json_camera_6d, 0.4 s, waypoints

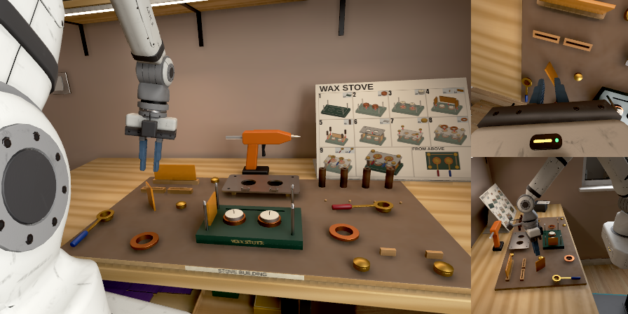R -209 21 684, -12 97 20, 99 9 14, 20. Base. Camera 329, -6 -95 -30
{"arm": {"position": [-0.209, 0.021, 0.684], "rotation": [-0.114, -0.218, 0.969, 0.986, 0.095, 0.137], "gripper": 0.020}, "base": [0.000, 0.000, 0.000]}

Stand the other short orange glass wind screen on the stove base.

{"arm": {"position": [-0.218, 0.030, 0.684], "rotation": [-0.464, -0.245, 0.851, 0.885, -0.167, 0.434], "gripper": 0.020}, "base": [0.000, 0.000, 0.000]}
